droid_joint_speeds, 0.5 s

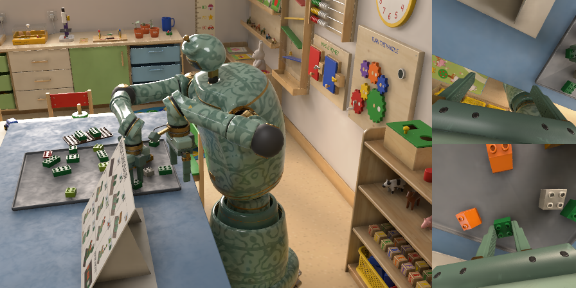R joints 110 -2 -91 85 -123 108 116, 486 84 27, 0 0 -100, -90 -44 0, 31. L joints 162 70 -118 131 158 -119 98, 393 300 163, 0 0 -100, 0 -100 0, 110. Torso joints 153. Base. Camera 819 1597 893, -35 -83 -43, -92 39 0

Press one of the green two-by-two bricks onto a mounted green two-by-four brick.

[0.15, 0.18, 0.05, 0.16, 0.10, 0.08, -0.20, 0.81, 0.00, 0.00, 0.00, 0.00, 0.00, 0.00, 0.00, 0.00, 0.000, 0.000, 0.000, 0.000]
